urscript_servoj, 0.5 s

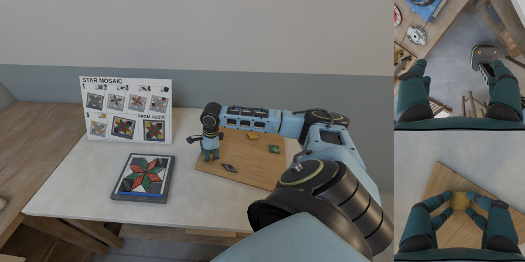R joints 29 74 -43 111 72 -83 59, 405 -360 891, 0 0 -100, 89 -45 0, 23, tips 18 -20 130, 19 20 130, -19 19 130, -19 -20 130. L joints 25 112 -10 110 -66 98 -75, 352 441 1158, 0 0 -100, 0 -100 0, 112, tips 19 66 131, 19 -66 131, -19 -66 131, -19 66 131. Torso joints 739. Base. Head -40 44. Camera 115 -52 1443, 55 -46 -70, -64 -77 0
servoj([0.5113, 1.2951, -0.7535, 1.9395, 1.2622, -1.4552, 1.0217]) # right
rq_move(202) # right
set_thumb([0.018, -0.020, 0.130]) # right
set_index([0.019, 0.020, 0.130]) # right
set_middle([-0.019, 0.019, 0.130]) # right
set_ring([-0.019, -0.020, 0.130]) # right
servoj([0.4316, 1.9473, -0.1748, 1.9163, -1.1500, 1.7083, -1.3111]) # left
rq_move(0) # left
set_thumb([0.019, 0.066, 0.131]) # left
set_index([0.019, -0.066, 0.131]) # left
set_middle([-0.019, -0.066, 0.131]) # left
set_ring([-0.019, 0.066, 0.131]) # left
set_torso([0.739])
set_base([0.000, 0.000, 0.0000])
set_head([-0.6930, 0.7689])

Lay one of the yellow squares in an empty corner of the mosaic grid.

servoj([0.5609, 1.2902, -0.7217, 1.9926, 1.2969, -1.5443, 1.0907]) # right
rq_move(236) # right
set_thumb([0.018, -0.006, 0.125]) # right
set_index([0.019, -0.002, 0.121]) # right
set_middle([-0.019, -0.004, 0.120]) # right
set_ring([-0.019, 0.003, 0.121]) # right
servoj([0.4339, 1.9477, -0.1766, 1.9165, -1.1497, 1.7085, -1.3117]) # left
set_base([0.000, 0.000, 0.0002])
